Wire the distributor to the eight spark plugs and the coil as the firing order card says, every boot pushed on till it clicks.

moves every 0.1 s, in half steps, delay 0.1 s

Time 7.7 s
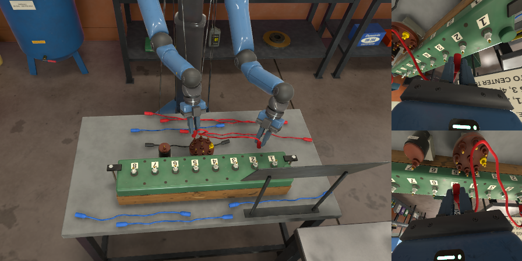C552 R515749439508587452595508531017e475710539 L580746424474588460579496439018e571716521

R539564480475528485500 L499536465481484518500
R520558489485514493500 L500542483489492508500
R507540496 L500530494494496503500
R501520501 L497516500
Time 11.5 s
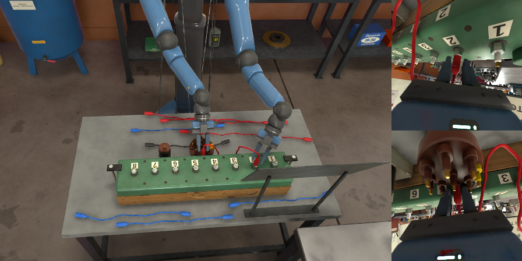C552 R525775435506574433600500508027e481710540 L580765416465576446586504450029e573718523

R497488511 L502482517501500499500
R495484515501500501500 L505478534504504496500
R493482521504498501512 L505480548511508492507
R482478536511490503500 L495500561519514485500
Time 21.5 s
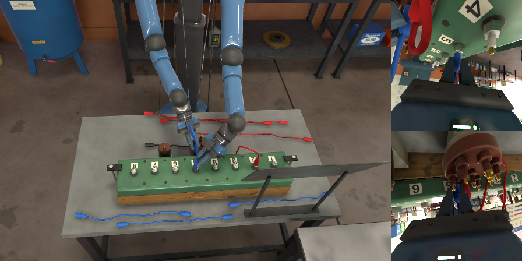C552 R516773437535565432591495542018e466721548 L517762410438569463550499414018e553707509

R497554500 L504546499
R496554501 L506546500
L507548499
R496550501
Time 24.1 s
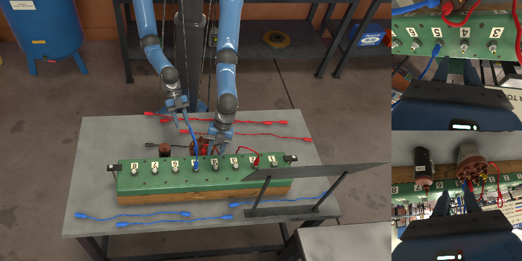C552 R498760460526572436595495532036e456735572 L535749414491595470600508497037e546707509

R441486543510518504500 L520478506525440506500
R441486543508518503500 L520478506525440509500
R441486543508518503500 L520478506524438510500
R441486543508518503500 L517476506522438512500
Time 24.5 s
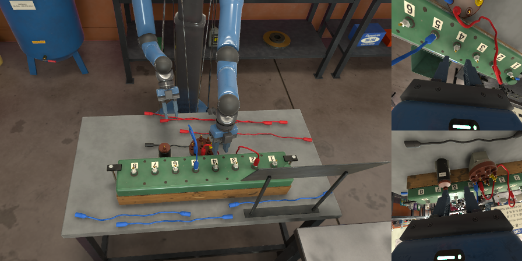C552 R485757470515577438598496519036e452737579 L540744415497599487589508544037e547696501

R443486544508518503500 L515476505521438516500
R443486544508518503500 L511476503519438517500
R443486544510518502500 L511478503518438519500
R443486544510518502500 L511478503514440520500
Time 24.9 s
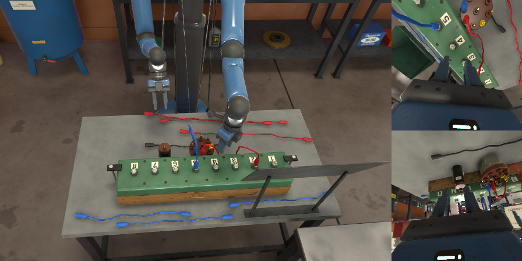C552 R473753480506581441600497505036e450738585 L543739416488599500558507581037e551686495

R443486544510520502500 L510476502511440523500
R443486544510520502500 L510476499509438524500
R443484544510520502500 L510476499508438523500
R444484546510520502500 L509476497505438526500
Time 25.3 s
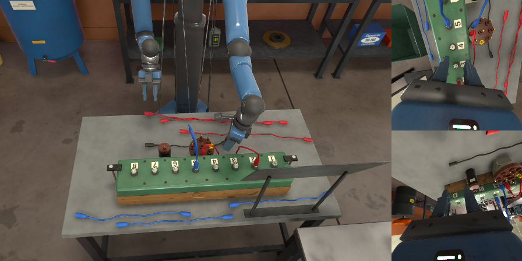C552 R460750490497585447600498490036e448739590 L545734416472596499514505599037e558687496

R443484547510520502500 L510474496502438526500
R444484546508520500500 L511474495500440525500
R445484544508520500500 L511476495495442524500
R450486543508518500500 L511478495494444523500
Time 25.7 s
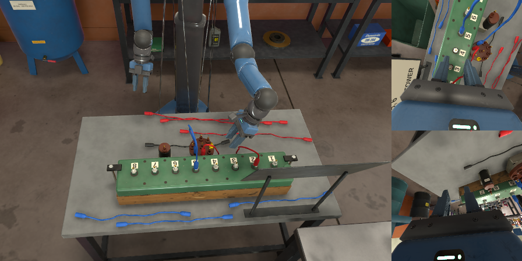C552 R448747500489588454597499475036e447739593 L547728415458589483467502594037e562698502

R460490533507514499500 L510482496495454518500
R470496523506512500500 L509488495494466514500
R481500515504508501500 L504496496496480507500
R491502505503504500500 L501502499499492504500
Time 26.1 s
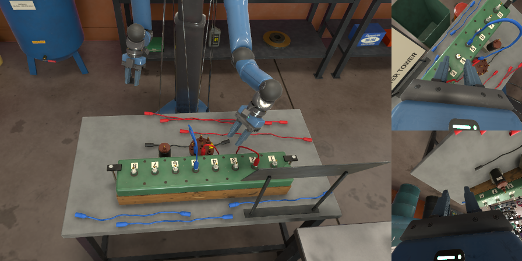C552 R440745506486590459594500466036e446739594 L549725414455583467441500581037e564704507

R497502503
R500500500 L501502499500500500500
L500500500
hold
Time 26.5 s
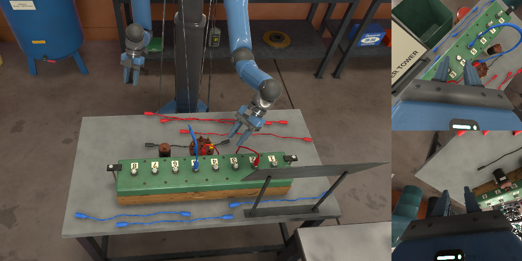C552 R439745507485591461593500464036e446739595 L550726413455582465438500578037e564705508

hold
hold
B501500499
B504498495
B508496490
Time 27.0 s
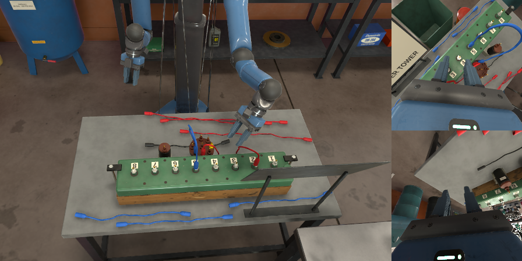C552 R439745507485591461593500464036e446739594 L549725413455582465438500579037e564705508

B513494484
B517492479
B521490475
B524489471
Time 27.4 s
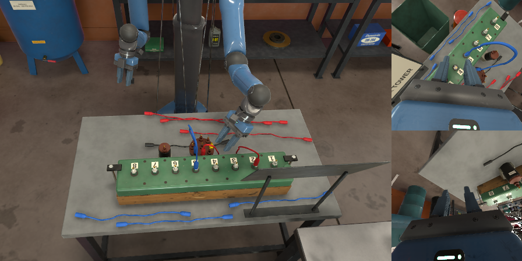C552 R428745505482591462591500458036e440739591 L532725404453582468443500582037e552705498

B527488467
B529486464
B531485462
B532484459
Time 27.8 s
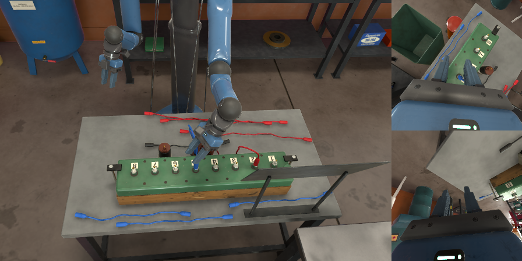C552 R409745502478591464586500449036e431739587 L501725391449582473452500588037e531705482

B533484457
B534484457
B535484458
B534484459
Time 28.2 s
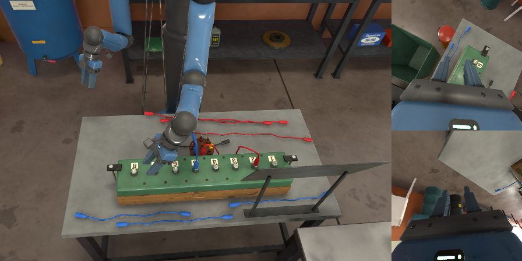C552 R385745502474591467578500438036e418739583 L462726380447582480464500593037e504705466

B532484460
B530485462
B528486464
R501498504 B526488467
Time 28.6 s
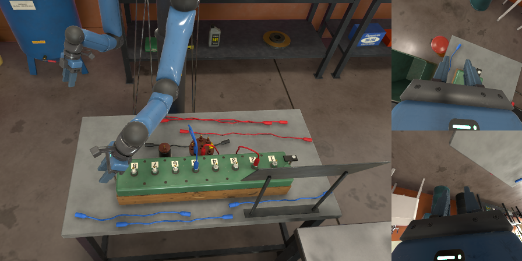C552 R366745504471591470572500430036e409739582 L430726374445582486474500597037e484705457

B523490471
B519491476
B515493481
B511495486
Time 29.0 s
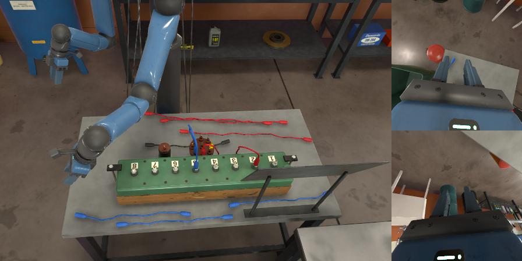C552 R352745508468591473565500424036e401739582 L404726373444582490483500598037e464705450

B507497491
hold
hold
hold
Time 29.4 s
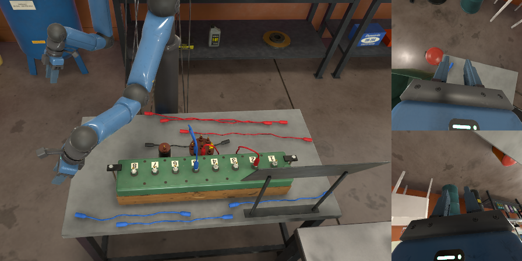C552 R348745509468591473564500423036e398739582 L397726373444582491485500599037e457705448

hold
hold
hold
hold
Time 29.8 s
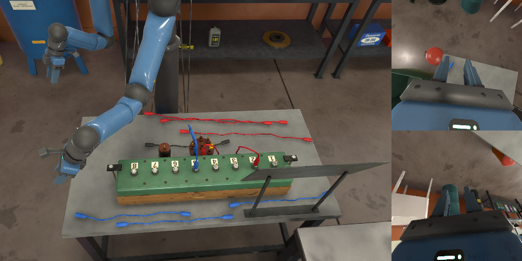C552 R349745509468591473564500423036e398739582 L398725373443582491485500599037e457705448

R500506500e500506500 L500506500e500506500
R501518501e500518500 L501518501e500518500
R501532501e500532500 L501532501e500534500
R500542500e501540501 L500542500e500542500
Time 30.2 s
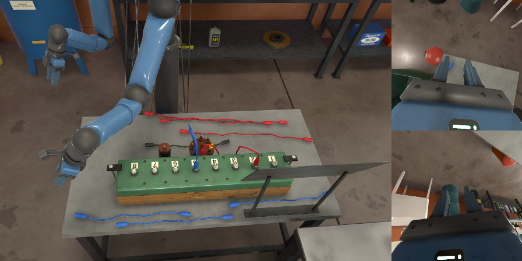C552 R349749509468591473564500423036e398743582 L398730373443582491485500599037e457709448

R500552500e504542507 L500552500e501546501
R500548500e503542506 L500548500e501544501
R500540500e500542500 L500542500e500542500
R500540500e500542500 L500540500e500540500
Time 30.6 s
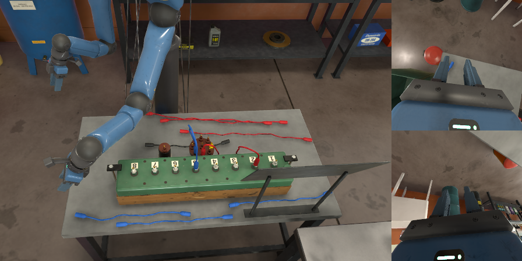C552 R349759509468591473564500423036e399750583 L398739373443582491485500599037e457717449

R500540500e500540500 L501540501e500540500
R500538500e500540500 L501538501e500540500
R500536500e499540499 L500536500e500540500
R500540500e500540500 L500538500e500540500
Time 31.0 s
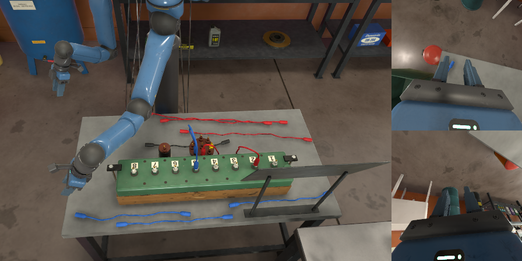C552 R349769509468591473564500423036e398761583 L398749373443582491485500599037e457728449

R500540500e500540500 L500538500e500540500
R500538500e499540499 L500538500e500540500
R500528500e497540494 L500530500e499538499
R501516501e496530493 L500516500e499528496
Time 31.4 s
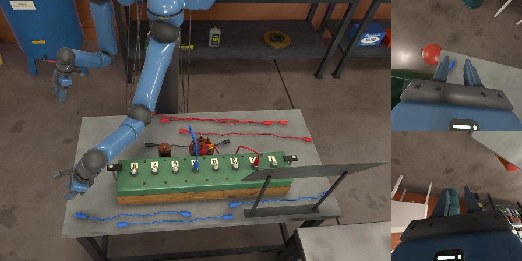C552 R349776509468591473564500423036e398768583 L398757373443582491485500599037e457734449

hold
hold
R500500500
hold
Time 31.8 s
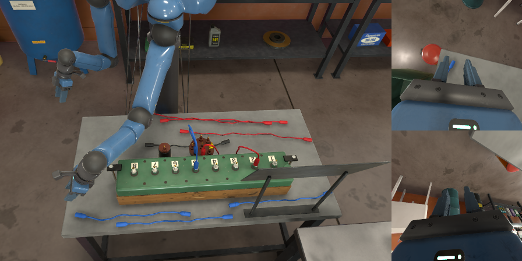C552 R349777509468591473564500423036e398772581 L398758373443582491485500599037e457738448

hold
L500504500
L499510499
L497534497
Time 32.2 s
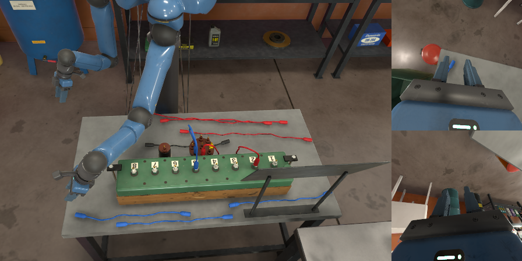C552 R349778509468591473564500423036e398772581 L398758373443582491485500599037e457738448

L499560496
L499582496
L499596493499500501500
L497600494
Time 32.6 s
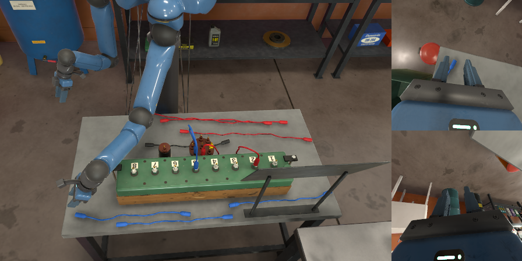C552 R349778509468591473564500423036e398772581 L397776372443582492485500599037e458741451

L499592496
L499574499
L500554500
L500532500
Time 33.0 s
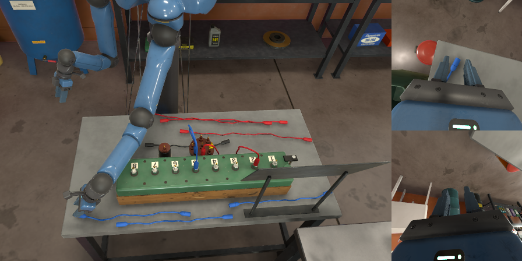C552 R349778509468591473564500423036e398772581 L397792371443582491485500599037e458741451

L500516500
hold
hold
hold
hold
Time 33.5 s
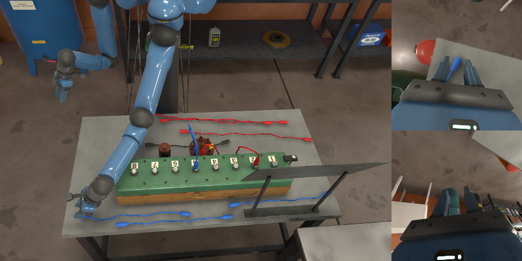C552 R349778509468591473564500423036e398772582 L397795371443582491485500599037e458741451

L501510499
L503524497500498500500
L503540497
L501548499500498500464
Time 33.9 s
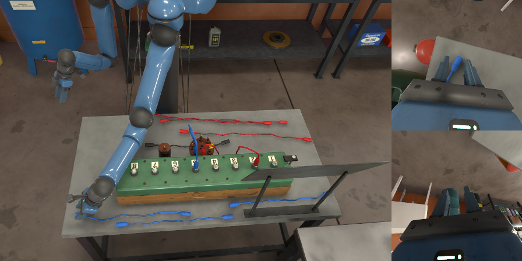C552 R349778509468591473564500423036e398772582 L397799371443582491484500599037e458741451

L500538500
L500522500
hold
hold
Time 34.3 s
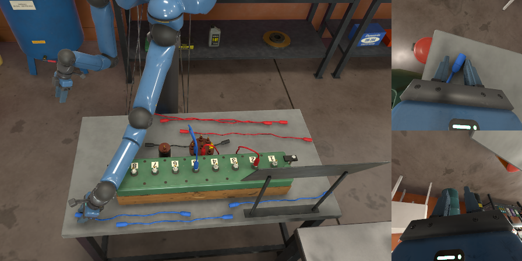C552 R349778509468591473564500423036e398772582 L397806371443582491484500599031e458739449

hold
hold
L500496500
L500492500
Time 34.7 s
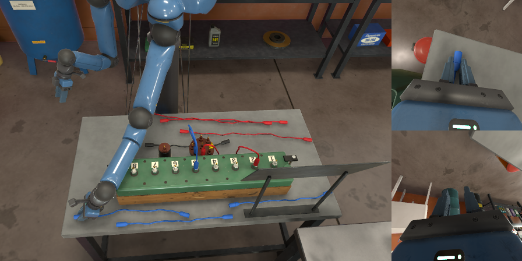C552 R349778509468591473564500423036e398772582 L397806370443582490484500599018e458739449

L500484500
L500478503
L500476500
L500478500
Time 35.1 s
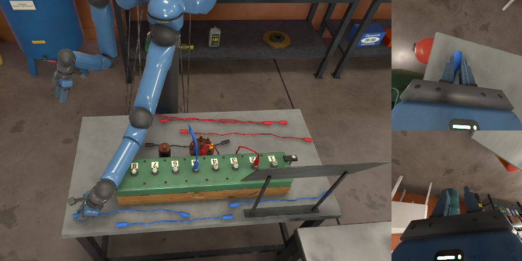C552 R349778509468591473564500423036e398772582 L397802371443582490484500599018e458740450

L500486500
hold
hold
R500496500 L497494506500506500500
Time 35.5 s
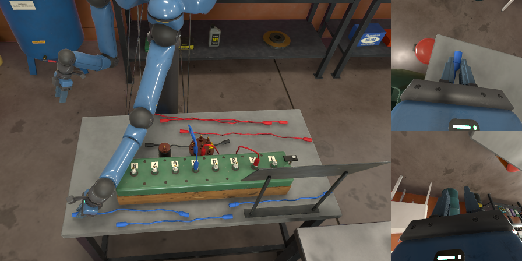C552 R349778509468591473564500423036e398772582 L397800371443582491484500599018e458740450

R500494500 L491488514499514499500
R500490500 L482484528496526496500
R499490501 L477484542494538494500
R499500501 L473484556493548490500
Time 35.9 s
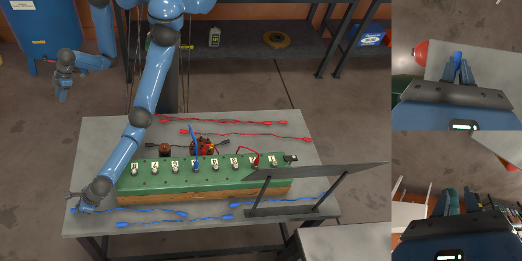C552 R348776509468591473564500423036e397772580 L394797376444583499503503600018e456740451

R501508501 L473484567492556489500
R501508501 L477488577490560487500
R500504500 L484490585486560486500
R500502500 L491492589483558486500
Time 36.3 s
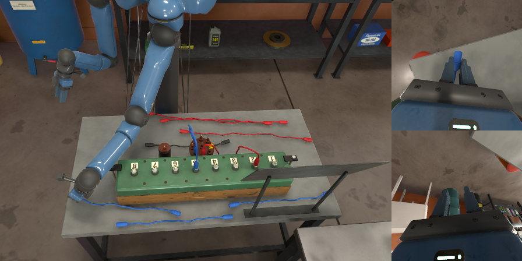C552 R348777509468591473564500423036e398772581 L389794393456589513546509589018e452743456

L497494595480558485500
L505494601478556485500
L511496603475556485500
L513496606472556488500
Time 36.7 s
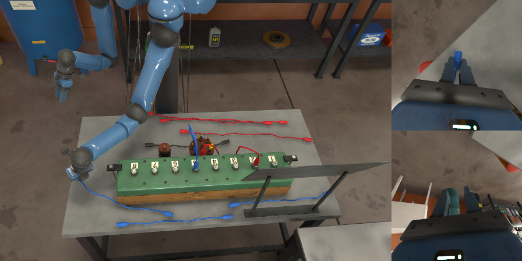C552 R348778509468591473564500423036e398772581 L390793411470594514576515564018e451751467

L515496611472554491500
L516494612470554492500
L518492611470556495500
L516490609472556497500
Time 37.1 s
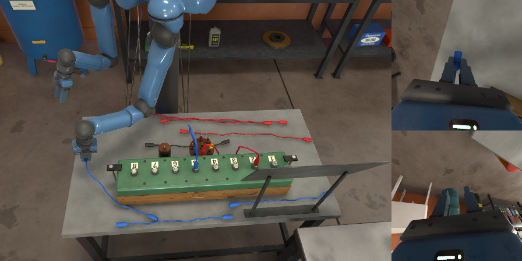C552 R348778509468591473564500423036e398772581 L393792435479598502595520523018e455763486

L515488608473556498500
L511484606476558501500
L508484603477558502500
L507484599479558501500
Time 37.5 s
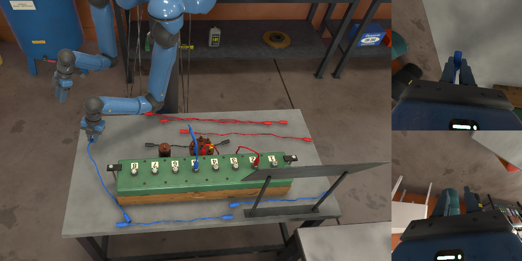C552 R349778509468591473564500423036e398772581 L396789459478597491595519476018e465769503

L505484598480560502500
L505486598482560504500
L505486595482560504500
L505488595482560504500
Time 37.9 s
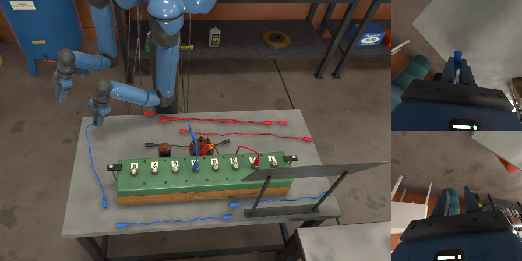C552 R349778509468591473564500423036e398772581 L398785483470595487570512430018e479772514

L504490593483558505500
L504492591486558505500
L504492582486554505500
L503494567489544505500
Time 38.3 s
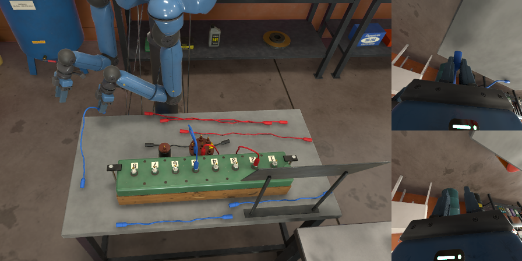C552 R349778509468591473564500423036e398772581 L400783500463592489538505408018e487772516

L500496550493532504500
L499498531497520503500
L500498514499510501500
hold
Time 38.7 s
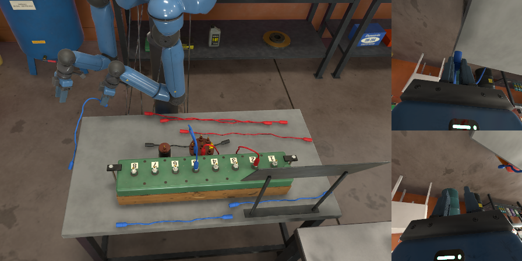C552 R349778509468591473564500423036e398772581 L400782510458591493517500401018e493771515

hold
L500500500
hold
hold
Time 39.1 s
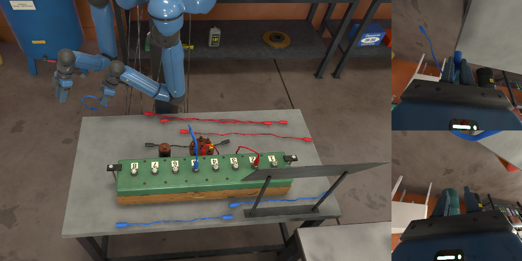C552 R349778509468591473564500423036e398772581 L400782510458591493516500401018e493771515

hold
hold
R500494500e500494500 L500492500e501494499
R500480500e500482500 L500480500e501480499
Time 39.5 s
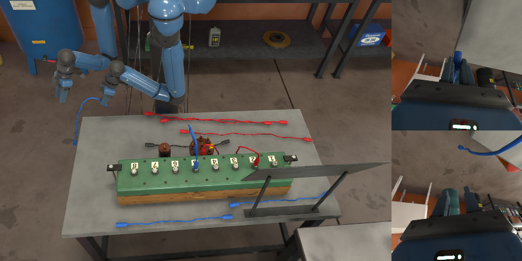C552 R349777509468591473564500423036e398772581 L400782510458591493517500401018e493771515

R500466500e501466501 L500466500e503466500
R500456500e500458500 L501456501e500458500
R501448501e497458494 L501446501e494458500
R501448501e496460493 L500448500e494460500
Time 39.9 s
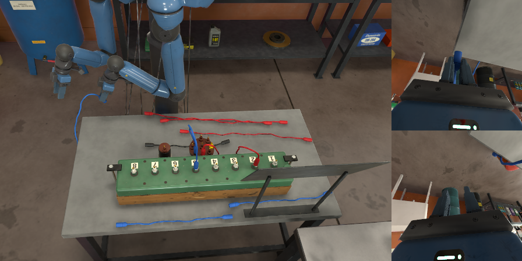C552 R349769509468591473564500423036e398765581 L400774510458591493517500401018e492765515

R500456500e497460497 L499456499e497460500
R499460499e500460500 L500460500e500460500
R500460500e500460500 L500460500e503460500
R500460500e501460501 L500462500e503460500
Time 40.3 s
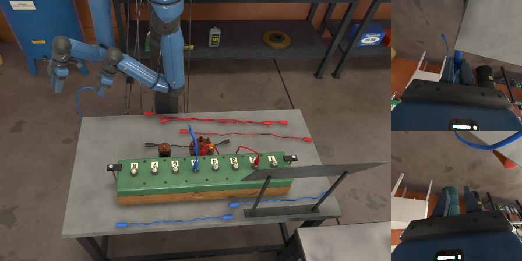C552 R348759509468591473564500423036e397756580 L400764510458591493517500401018e491756515

R500460500e501460501 L500460500e503460500
R500462500e501460501 L500460500e503458500
R500460500e501458501 L500460500e503458500
R501462501e503458503 L500462500e503458500
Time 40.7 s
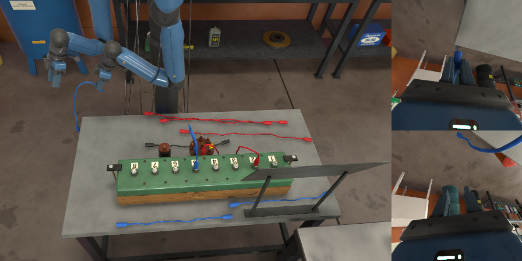C552 R348749509468591473564500423036e397745580 L400754510458591493517500401018e492745515

R501470501e504460507 L500468500e508458500
R500482500e504472507 L501482501e508472500
R500494500
hold
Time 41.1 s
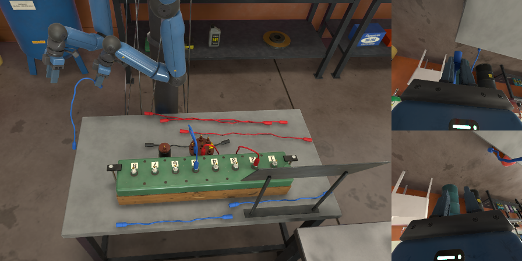C552 R349745509468591473564500423036e398739582 L400750510458591493517500401018e493738515

hold
L497498500
hold
L500498500
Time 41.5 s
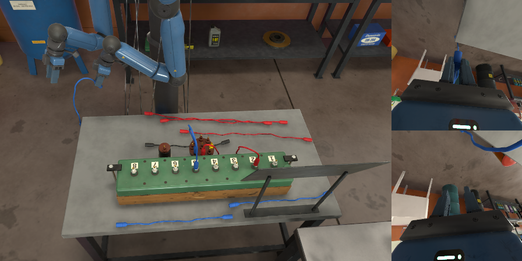C552 R349745509468591473564500423036e398739582 L400750510458591493517500401018e493739515

hold
B498501502
B494505509
B488511519
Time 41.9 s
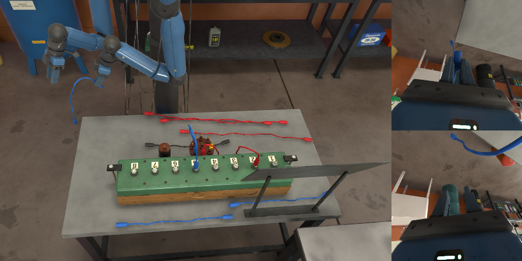C552 R349745509468591473564500423036e398739582 L400750510458591493517500401018e493739515

B481517529
B475521538
B470525545
B465528551
